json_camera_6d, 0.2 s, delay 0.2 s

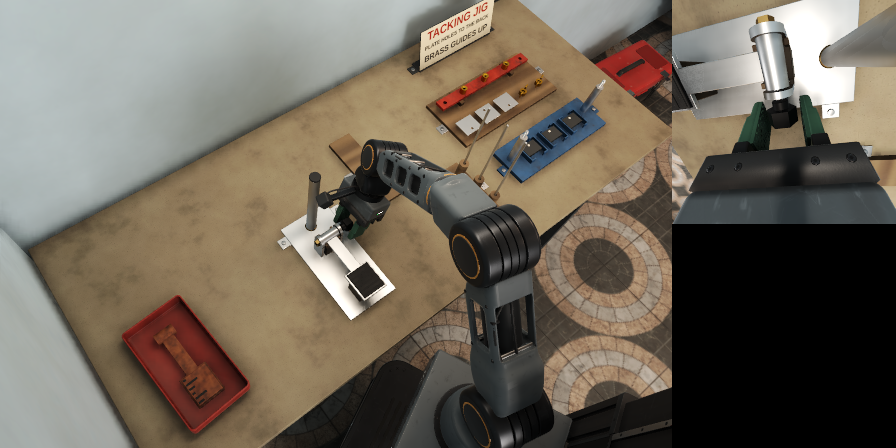R 28 0 1180, -33 65 68, -61 -70 37, 38. Base. Camera 1088, 8 -47 -88
{"arm": {"position": [0.028, 0.000, 1.180], "rotation": [-0.721, 0.294, -0.628, -0.609, -0.702, 0.370], "gripper": 0.038}, "base": [0.000, 0.000, 0.000]}

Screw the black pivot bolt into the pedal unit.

{"arm": {"position": [0.028, -0.003, 1.181], "rotation": [-0.648, 0.402, -0.647, -0.543, -0.839, 0.022], "gripper": 0.000}, "base": [0.000, 0.000, 0.000]}
